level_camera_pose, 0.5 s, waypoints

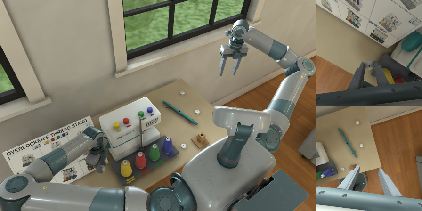R 401 801 1026, 0 100 0, 99 0 16, 64. L -250 1059 584, 0 100 1, 29 -1 96, 30. Base. Camera 1204, 2 72 69, 100 -3 0
R600700507500600500599500516064 L438765396500600501529499596030 B500500500

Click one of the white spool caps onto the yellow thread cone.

L461752403500600500563500577000
